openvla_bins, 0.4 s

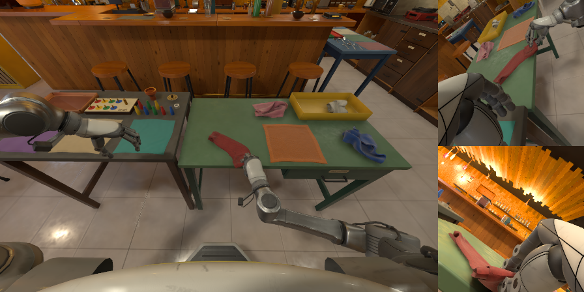R 117 74 684, -11 -12 99, -11 -99 -13, 3, tips 16 37 136, 25 55 136, 6 58 137, -11 51 131. L -341 19 521, -1 64 77, -86 38 -33, 71, tips 12 -8 134, 25 -94 136, 6 -95 135, -12 -95 131. Base. Head 0 50. Camera 1415, 0 -64 -77

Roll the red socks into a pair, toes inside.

125 113 124 79 127 114 0 128 128 128 128 128 128 128 128 128 128 128 128 128 128 128 128 128 128 174 128 128 128 128 128 128 128 128 128 128 128 128 128 128 128 128 128
